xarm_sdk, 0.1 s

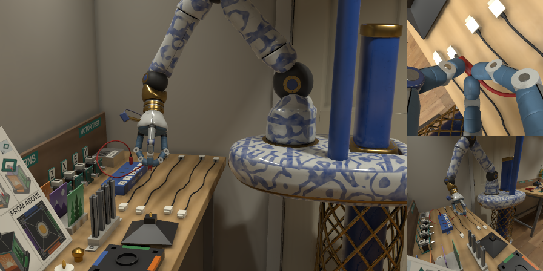R 437 139 108, -9 57 -82, 23 -79 -57, 9, tips 0 -21 147, 8 0 143, -8 0 143. Base. Camera 66 1374 510, 17 -95 -25, -98 -18 0
arm.set_servo_cartesian([437.1, 139.4, 107.6, -145.2, -3.6, 13.6])
arm.set_gripper_position(51)
arm.move_thumb(0.0, -20.6, 146.6)
arm.move_index(8.0, 0.1, 143.0)
arm.move_middle(-8.3, 0.5, 143.0)
base.move(0.0, 0.0, 0.0)

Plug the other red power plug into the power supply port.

arm.set_servo_cartesian([462.4, 103.9, 135.4, -155.9, -6.2, 15.5])
arm.set_gripper_position(33)
arm.move_thumb(0.0, -20.7, 146.7)
arm.move_index(-6.1, -0.9, 135.6)
arm.move_middle(5.7, -1.0, 135.7)
base.move(0.2, -0.1, 0.0)
